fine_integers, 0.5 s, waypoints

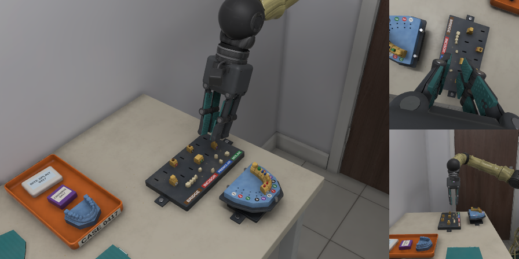R 695 -294 107, 25 29 -93, 76 -65 0, 21. Base. Camera 687 355 635, 6 -77 -63, -100 -3 -6
69515,-29444,10704,-26610,-12354,-5253,2129,0,0,0

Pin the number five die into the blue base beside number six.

71047,-32140,6822,-26317,-12797,-5237,2129,0,0,-4
